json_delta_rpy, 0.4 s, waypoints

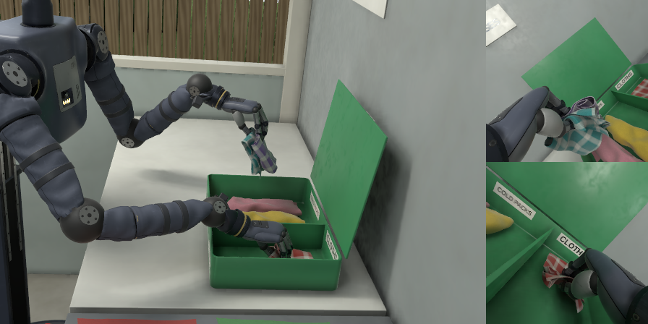R 690 -46 33, 41 11 -90, 87 23 43, 0, tips 15 36 125, 23 51 126, 4 51 127, -13 47 121, -28 49 109. L 573 239 237, 50 -4 -87, -86 8 -50, 3, tips 16 -33 126, 22 -52 126, 3 -51 126, -13 -49 122, -28 -49 110. Base. Camera 746 -1334 832, -12 91 -39, 98 17 8

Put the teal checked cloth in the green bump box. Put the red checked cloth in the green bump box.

{"right": {"position": {"x": 9.3, "y": 2.8, "z": -1.3}, "thumb": {"thumb_x": 1.9, "thumb_y": 22.3, "thumb_z": -8.4}, "index": {"index_x": -2.6, "index_y": -11.2, "index_z": -4.7}, "middle": {"middle_x": 0.8, "middle_y": -9.2, "middle_z": -4.5}, "ring": {"ring_x": 0.0, "ring_y": -0.1, "ring_z": 0.0}, "little": {"little_x": 0.2, "little_y": 0.7, "little_z": 0.0}}, "left": {"position": {"x": 0.1, "y": 0.0, "z": 0.0}, "grip": 0.00, "thumb": {"thumb_x": 0.9, "thumb_y": -24.9, "thumb_z": -9.0}, "index": {"index_x": -1.8, "index_y": 12.9, "index_z": -4.7}, "middle": {"middle_x": 1.0, "middle_y": 6.2, "middle_z": -3.0}, "ring": {"ring_x": 0.3, "ring_y": 0.7, "ring_z": -0.6}, "little": {"little_x": -0.1, "little_y": -0.8, "little_z": 0.0}}}
